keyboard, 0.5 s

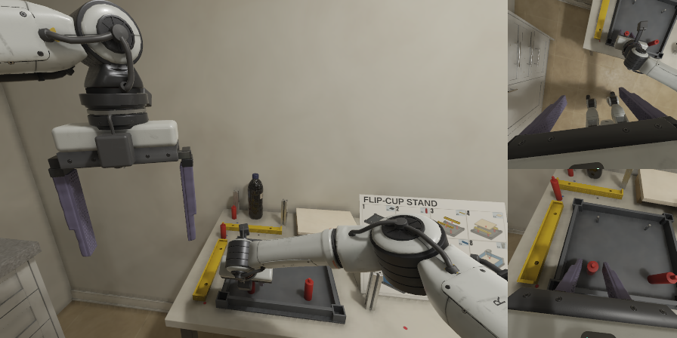R -8 540 537, 7 82 57, 99 0 -13, 50. L -165 203 283, 0 100 0, 97 0 25, 128. Base. Head -15 19. Camera 1386, 0 33 95, 100 0 0

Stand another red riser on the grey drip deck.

R> r31
